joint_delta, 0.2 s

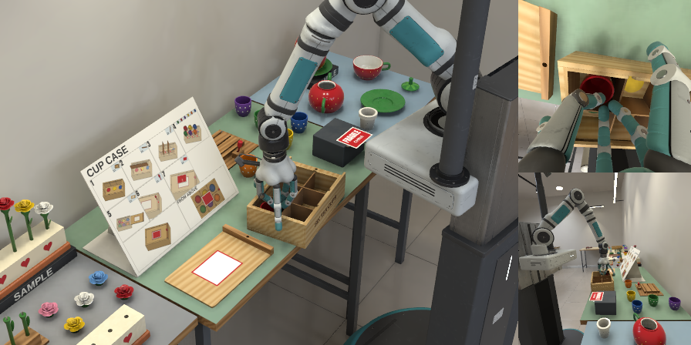R joints -46 37 119 -2 28 165, 359 309 73, -3 -6 -100, -45 -89 7, 11, tips 0 -12 146, 93 -30 143, 9 11 148, -9 10 148, -98 -32 141. Torso joints 753. Base. Camera -849 1550 1435, 58 -56 -59, -70 -71 -1

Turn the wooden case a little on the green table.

R500500500500500500499t500500500i513495491m500500499r501500499l491497493 B500500500
